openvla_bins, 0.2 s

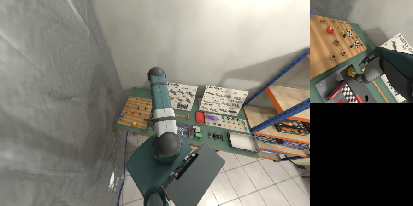R -13 139 1048, 0 59 80, -13 -80 59, 16, tips 14 25 124, 15 69 125, 6 43 74. Base. Camera 1053, 0 -59 -81

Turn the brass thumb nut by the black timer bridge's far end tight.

109 132 125 129 118 116 43 128 128 128 128 128 128 128 128 128 128 128 128
